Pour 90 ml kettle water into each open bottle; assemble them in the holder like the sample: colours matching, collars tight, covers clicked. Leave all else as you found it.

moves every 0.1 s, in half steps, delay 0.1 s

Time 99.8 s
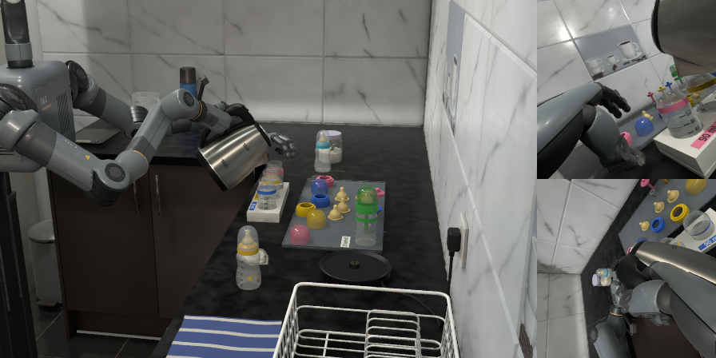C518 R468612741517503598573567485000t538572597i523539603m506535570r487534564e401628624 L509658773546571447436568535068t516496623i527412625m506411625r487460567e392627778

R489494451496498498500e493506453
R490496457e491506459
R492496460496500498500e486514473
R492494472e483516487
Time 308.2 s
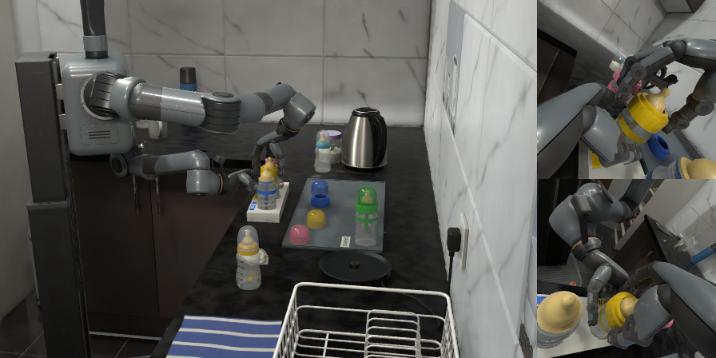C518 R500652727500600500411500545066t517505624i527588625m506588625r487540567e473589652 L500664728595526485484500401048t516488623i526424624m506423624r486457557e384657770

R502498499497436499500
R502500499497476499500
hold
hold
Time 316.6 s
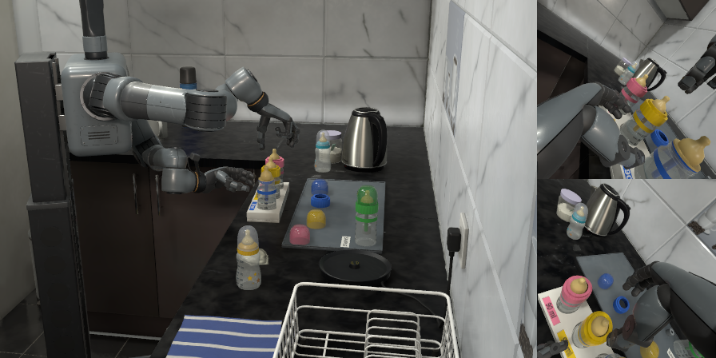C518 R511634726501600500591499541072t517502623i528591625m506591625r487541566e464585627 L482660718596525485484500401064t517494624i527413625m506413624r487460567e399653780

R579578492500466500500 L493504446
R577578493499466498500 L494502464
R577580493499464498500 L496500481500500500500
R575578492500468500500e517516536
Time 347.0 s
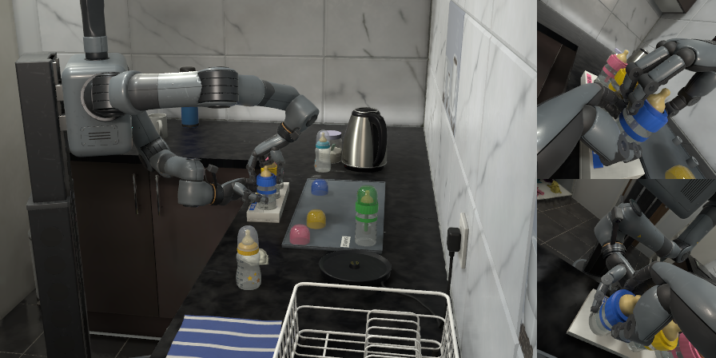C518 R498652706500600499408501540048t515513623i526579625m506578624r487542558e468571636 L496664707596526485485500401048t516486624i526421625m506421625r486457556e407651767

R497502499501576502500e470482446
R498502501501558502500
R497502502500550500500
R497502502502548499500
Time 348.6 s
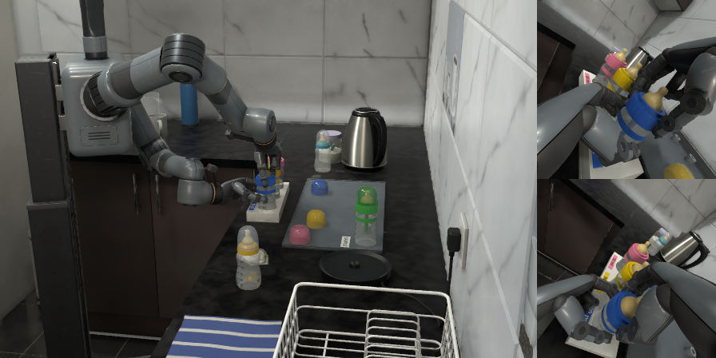C518 R498652706500600499517501599048t512512623i526577625m506578625r486543557e454556620 L496664706595526482481500402048t515484623i527420625m506419626r486457556e407651769

hold
hold
R500500500500490500500t508526496i499488498m500488497 Lt504476495i499515497m500514496
R502498499500476500500t501502500i500499500m500499500 Lt500498500i500501500m500502500
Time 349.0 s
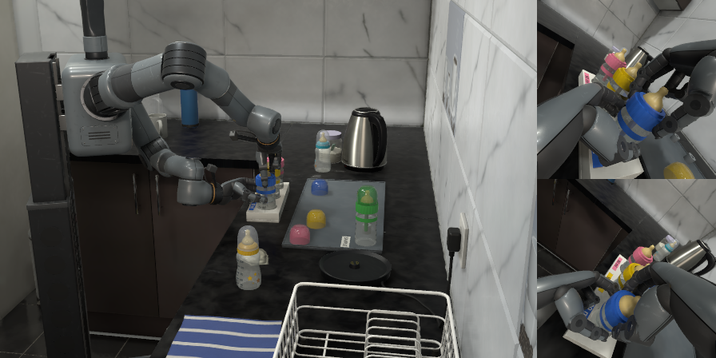C518 R498652706500600499513501599049t514512623i526578625m506577625r486543557e454557619 L496664706595526482481500402048t515484623i527421625m506419626r486457556e407651769

R503498501500482500500t499499500i500501500m500501500 Lt500501500i500499500m500499500
Rt498499500i500501500m500502500 Li500498500m500498500
Rt499499500i500502500m500502500 Lt500500499i500498500m500498500
R497496499t500499500i500502500m500503500 L497498502t500501500i500498500m500498500
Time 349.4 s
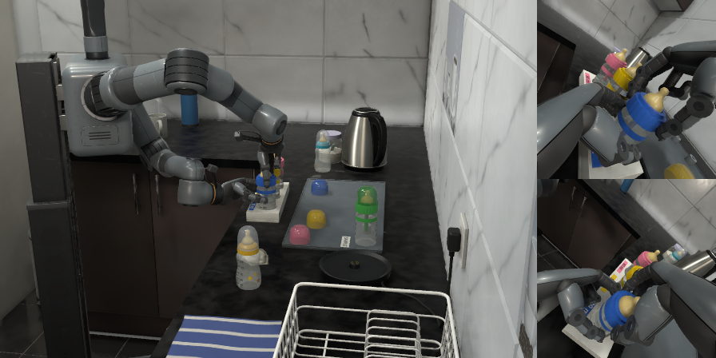C518 R498652706500600499502501600054t514509624i527580625m506579625r486543557e455559619 L497664706595526484483500401053t515487623i527418625m506417626r486457556e407650768

R499486498t501494499i501507500m500507500r500499503 L481494504t501508500i501493500m500494499r500501503
R500472500t502492500i501511500m500510500r500499505 L463490508t501510500i501493499m500494499r500501505
R498454501t502495500i501508500m500507500r500499505 L443486511t501506500i500496499m500497499r500501505
R500438504t502499501i500502500r500499505 L431482514t501501501i500501500m500501500r500501505
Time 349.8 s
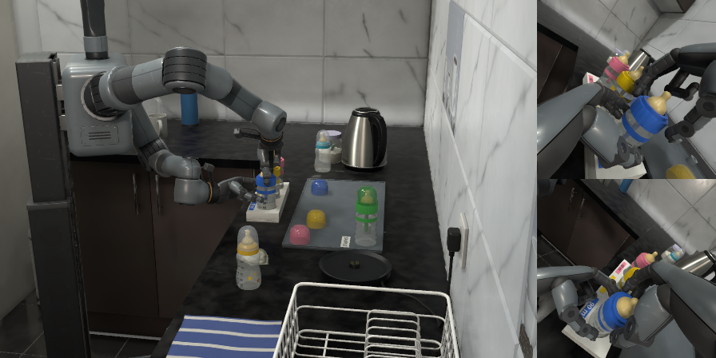C518 R498648706500600499503501600069t515503623i527589625m506588625r487541561e453558618 L491662707595526484483500401067t516495623i527411625m506411625r487458560e403652771

R510424513500504500500t501502500r500499505e488474500 L425482515t501498501m500502500r500501505e474510530
R523424523500510500500e498470513 L429486515500498500500r500501504e462512523
R546466545500520500500e523480538 L443492514r500501503e447516509
R563516562500526500500r500500501e547494563 L460494510e446516500
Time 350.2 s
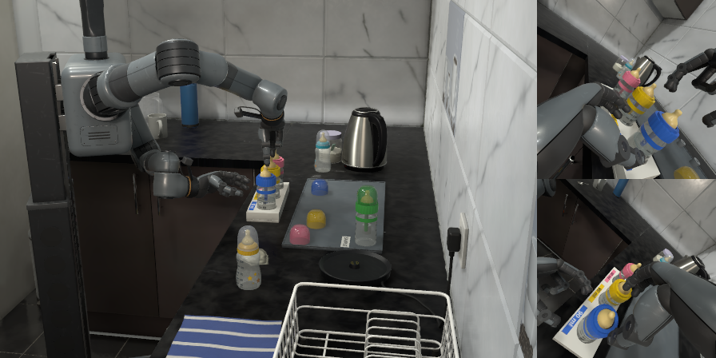C518 R502633710501600500508500600069t517504624i527589625m506589625r487540566e453553621 L476659710595526484483500401064t517494624i527413625m506413625r487459566e394655776

R569544568500528500500e557502578 L481498507500498500500e468508498
R570552570500530500500e555502586
R569556568500530500500e549506592
R567554565502530499500e541506599
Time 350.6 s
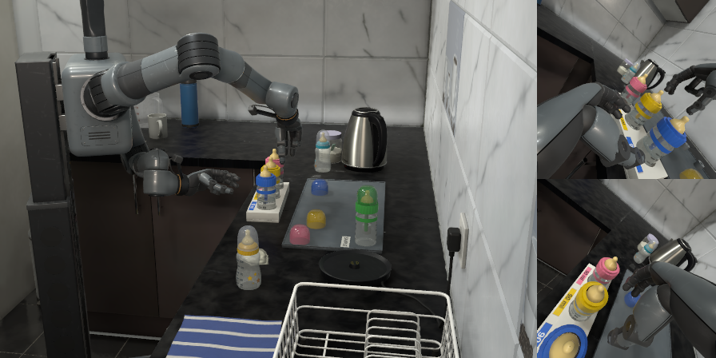C518 R516642724499600499529501596068t517505623i527589625m506589625r487540567e465554639 L472658712595526485484500401064t517494624i527413625m506413625r487460567e390656776

R566554567502530499500
R569552568501530497500
R568556566501530497500
R564556564501528497500 L500500500
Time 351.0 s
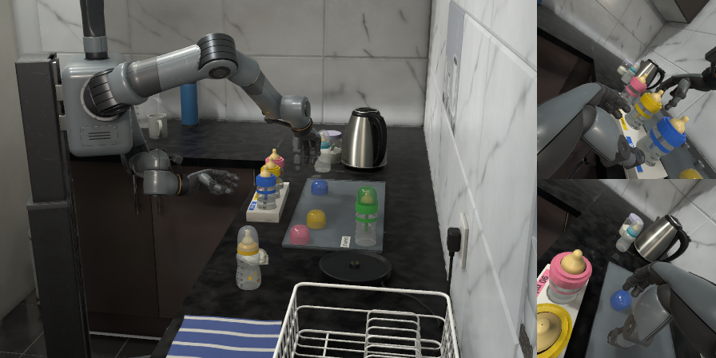C518 R532654740499600499552501585068t517505623i527589625m506589625r487540567e471559661 L472658712595526485485500401064t517494624i527413625m506413625r487460567e390656775

R552550551501520497500
R534542533501514497500
R515524514
R505508504
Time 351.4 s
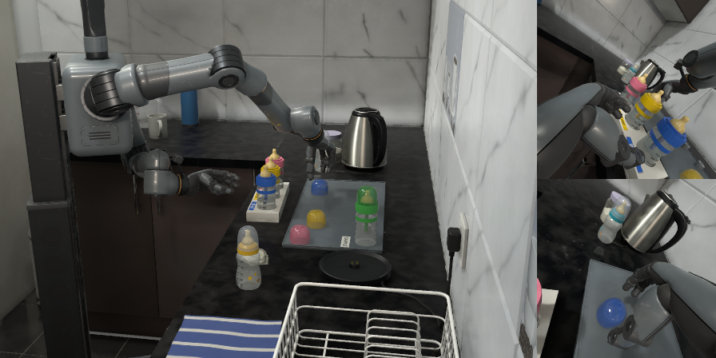C518 R539663748499600500561501579068t517505623i527589625m506589625r487540567e473567674 L472659712595526485485500401064t517494624i527413625m506413625r487460567e390656775

R502502499
hold
hold
hold
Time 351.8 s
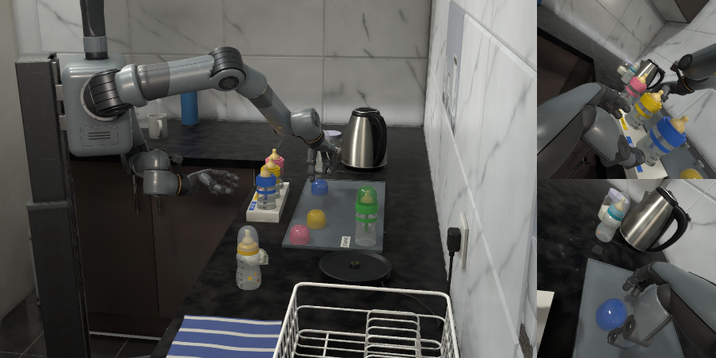C518 R540663748500600500561500579068t517505623i527589625m506589625r487540567e473567674 L472658711595526485484500401064t517494624i527413625m506413625r487460567e390656775

R503520505e502516515
R505540509
R504548507
R505540504
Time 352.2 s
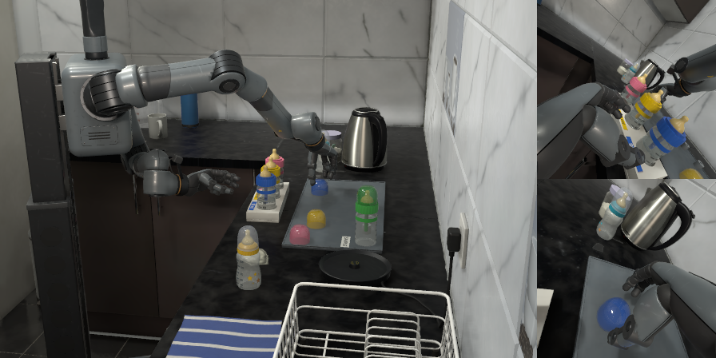C518 R540668749500600500561500579068t517505623i527589625m506589625r487540567e473573677 L472658711595526485484500401064t517494624i527413625m506413625r487460567e390656775

R501530502
R499518498
R499508498
hold
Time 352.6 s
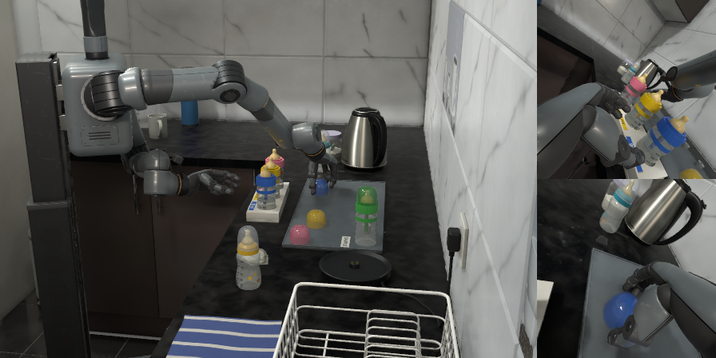C518 R541674750500600500561500579068t517505623i527589625m506589625r487540567e473576677 L472658711595526485484500401064t517494624i527413625m506413625r487460567e390656775

hold
hold
R498500501e504512488
Re505522474
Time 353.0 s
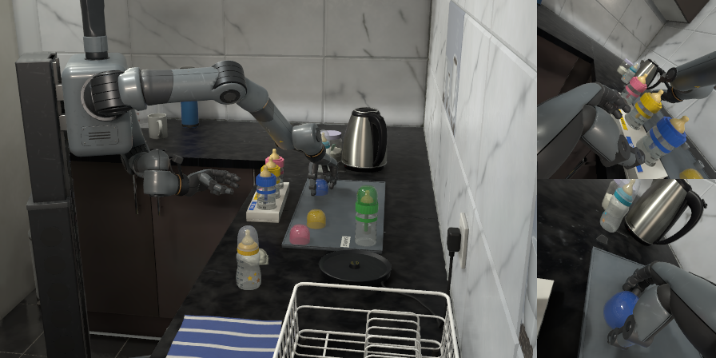C518 R541674750500600500561500579068t517505623i527589625m506589625r487540567e473577676 L472658712595526485484500401064t517494624i527413625m506413625r487460567e390656775

R500500500e506532468
R501500502e504538467 Le500504500
R499500503e500542465
Re498548466
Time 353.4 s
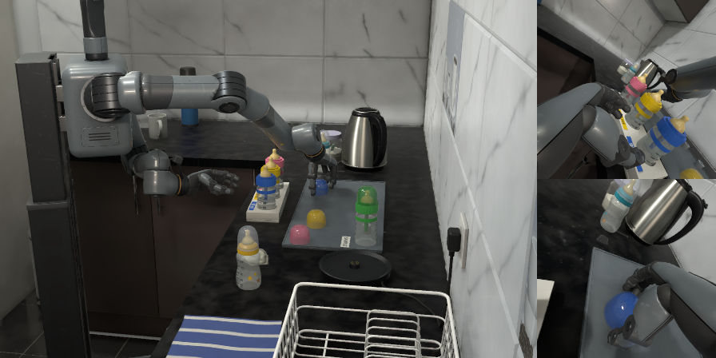C518 R541675750500600500562500579068t517505623i527589625m506589625r487540567e474585670 L472658711595526485484500401064t517494624i527413625m506413625r487460567e390656775

Re498550473
hold
R500498500e499514494
hold
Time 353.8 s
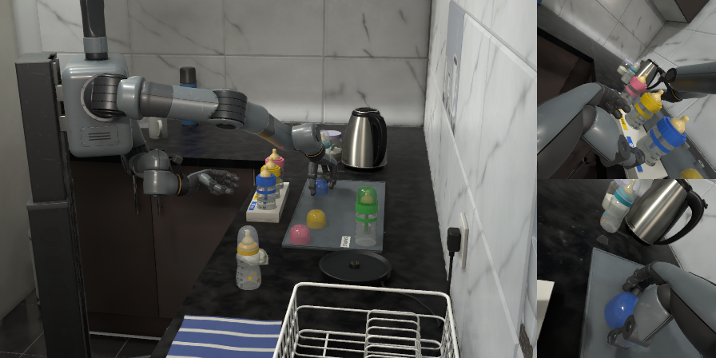C518 R541675749500600500562500579068t517505623i527589625m506589625r487540567e474592666 L472658711595526485484500401064t517494624i527413625m506413625r487460567e390656775

hold
hold
Rt500502500i500499500m500498500
Rt500506500i500496500m500495500
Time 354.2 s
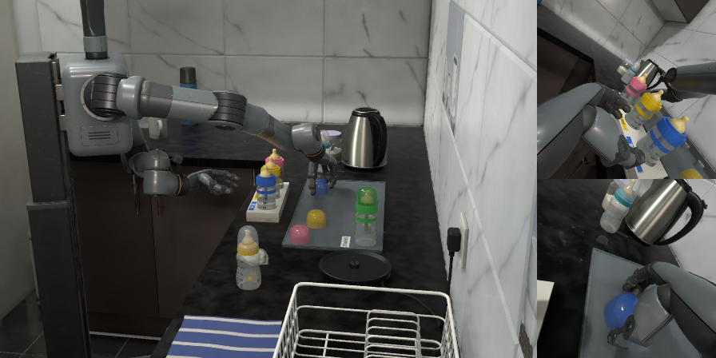C518 R541674749500600500562500579068t517505623i527589625m506589625r487540567e474592666 L472658711595526485484500401064t517494624i527413625m506413625r487460567e390656775

hold
Rt500505500i500496500m500495500
Rt500505500i500496500m500495500
Ri500496500m500495500
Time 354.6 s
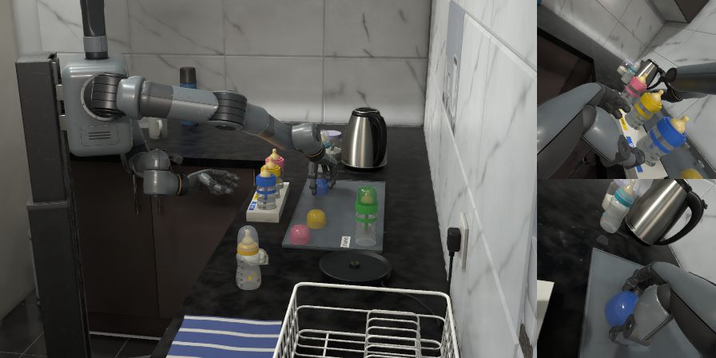C518 R541674750500600500562500579057t517511623i527585625m506583625r487540567e474592666 L472658711595526485484500401064t517494624i527413625m506413625r487460567e390656775

Rt500504500i500495500m500495500
Rt500504500i500495500m500494500
Rt500499500i500499500m500494500
Rt500507500i500498500m500497499r500500499
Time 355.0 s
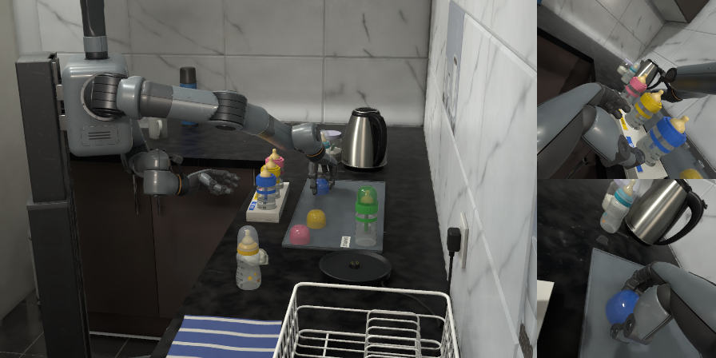C518 R541674750500600500562500579049t517513624i527580625m506578625r487540567e474592666 L472658711595526485484500401064t517494624i527413625m506413625r487460567e390656775

Rt501517498i500494499m500494498r500500497
Rt502526496i499489499m500491497
Rm500490497r500500497
R500492500t502524495i499487498m500487497r500500497
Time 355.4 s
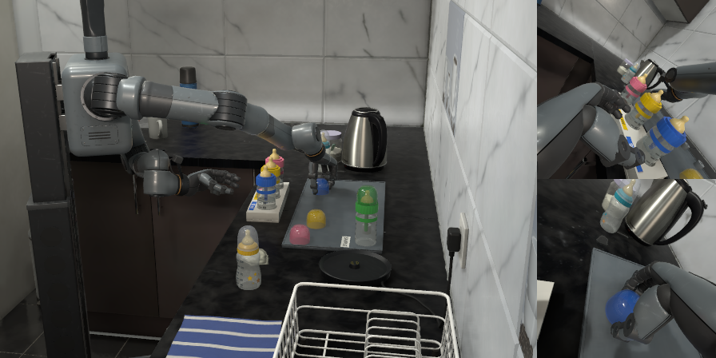C518 R541674750500600500562500579046t517516624i527580625m506577625r487540564e474592666 L472658711595526485484500401064t517494624i527413625m506413625r487460567e390656775

R500484500i499486498r500500497
R496466498r500500497
R493450492500504500500
R480434479500510500500r500501497
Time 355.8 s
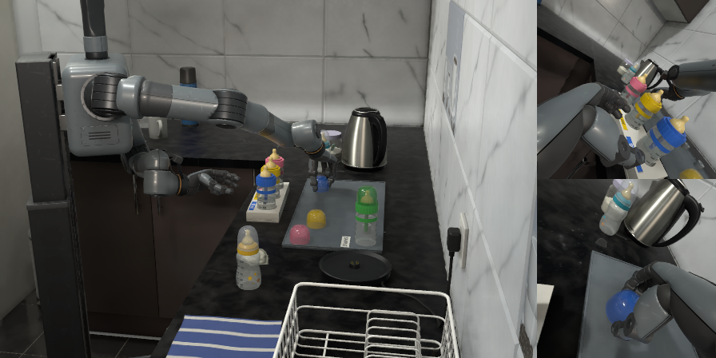C518 R540669749500600500562500578044t517517624i526579625m506577625r487540560e474588662 L472658712595526485484500401064t517494624i527413625m506413625r487460567e390656775

R463428462501518502500
R450434448501524502500
R442442439499530503500i499488498r500501499e482458415
R438448437498532501500e477460423
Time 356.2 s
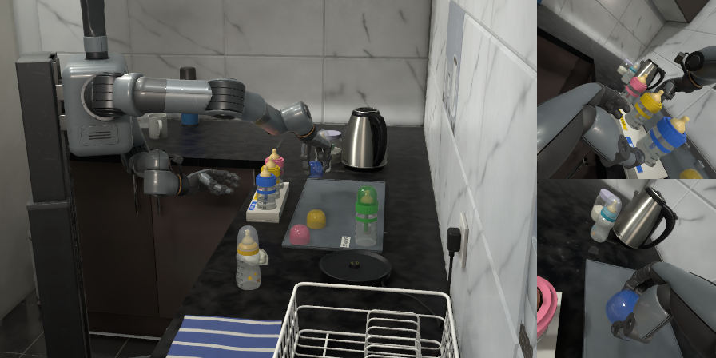C518 R532655741500600500573500568044t517517624i526579625m506577625r487541558e472579645 L472658711595526485484500401064t517494624i527413625m506413625r487460567e390656775

R439448438500530500500
R438450437499530503500
R440448436499532503500
R440450436499532503500
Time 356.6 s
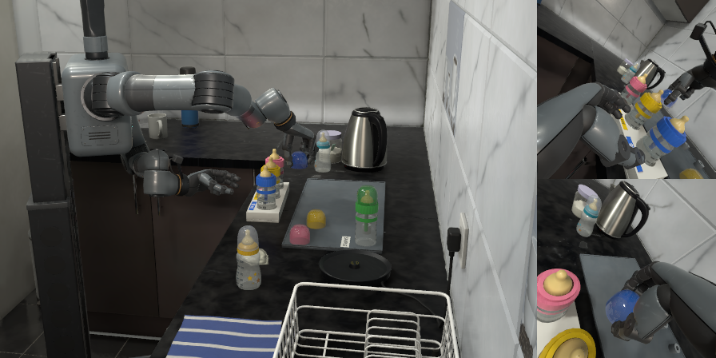C518 R520643727500600500587499549044t517517624i526578625m506576625r487542557e465572630 L472658712595526485484500401064t517494624i527413625m506413625r487460567e390656775

R440450436499532503500
R438452437498532501500e457462451
R438458437497532502500
R448492445498528504500
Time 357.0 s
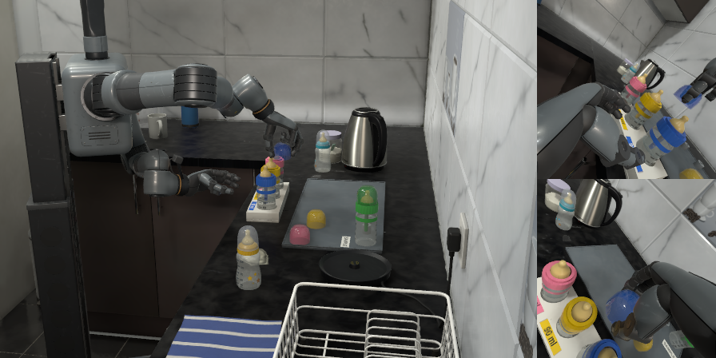C518 R507632713501600501596499527044t517517624i526578625m506576625r487542557e456565618 L472659711595526485484500401064t517494624i527413625m506413625r487460567e390656775

R459534455499522503500
R476558472499512503500
R492556491
R499536498
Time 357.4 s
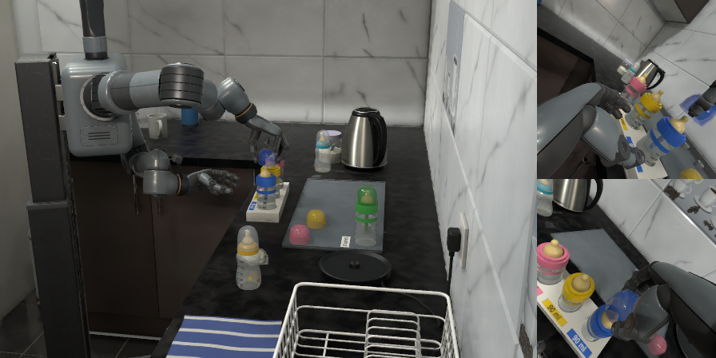C518 R499639705500600500599500514045t517516624i526579625m506577625r487542557e453569615 L472658711595526485484500401064t517494624i527413625m506413625r487460567e390656775

R498514501
hold
hold
hold
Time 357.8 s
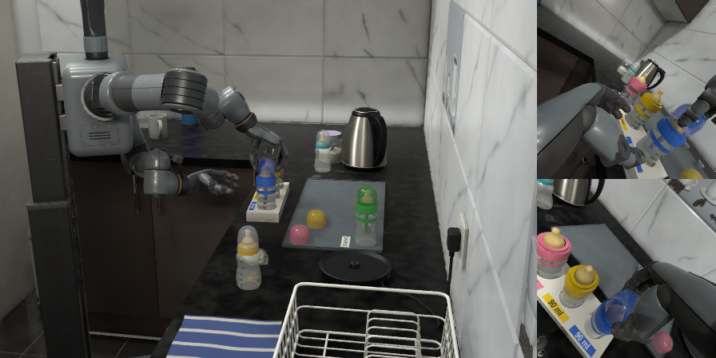C518 R499642705500600500599500514046t517516624i526579625m506577625r487542557e454570615 L472658712595526485484500401064t517494624i527413625m506413625r487460567e390656775

hold
R498504501t503530493i499485498m500485496
R494508501t504541487i498479496m500480493
R494510501t505543485i498478495m500479492
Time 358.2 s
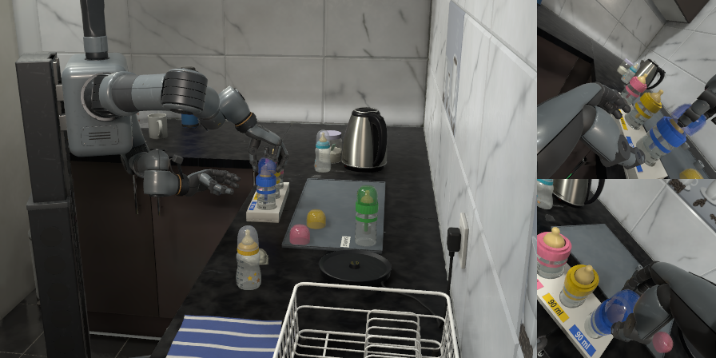C518 R499643705499600500599500515046t517516624i526579625m506577625r487542557e454570615 L472658711595526485484500401064t517494624i527413625m506413625r487460567e390656775

R497508499r500501499
R500508500500502500500
R500508500
R500512500
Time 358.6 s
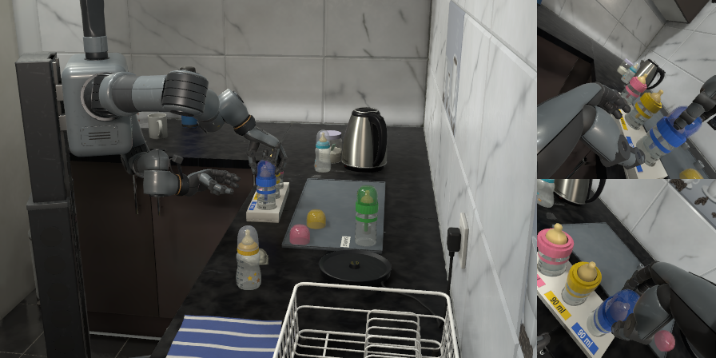C518 R498645705499600500599501514045t516516624i526579625m506577625r486543556e454571615 L472658711595526485484500401064t517494624i527413625m506413625r487460567e390656775

R500514500
R498516501
R499522498
R499528498
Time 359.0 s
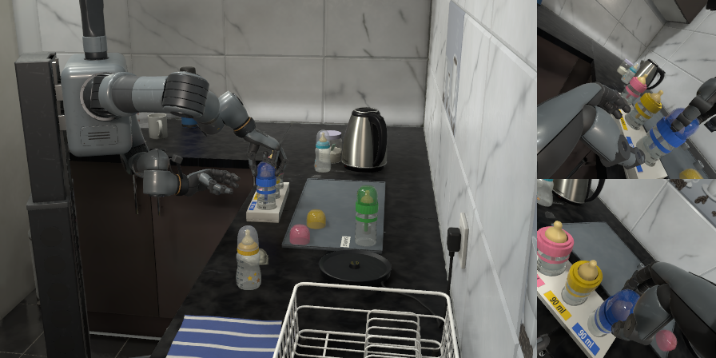C518 R498646705501600500599499514045t516516623i526579625m506577624r486543556e455572615 L471658711595526485484500401064t517494624i527413625m506413625r487460567e390656775

R499534498
R499534498
hold
hold
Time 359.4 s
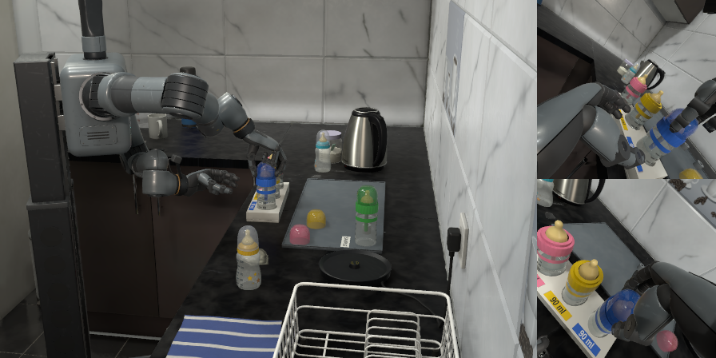C518 R498646705501600501599499514045t516516623i526578624m506576624r486543556e455573615 L471658711595526485484500401064t517494624i527413625m506413625r487460567e390656775

R501516497t502523496i499489499m500489498
R501502497t500501500i500500501m500499500e499490503
R502498499t500499500i500501500m500501500
R499498498t500499500i500501500m500501500
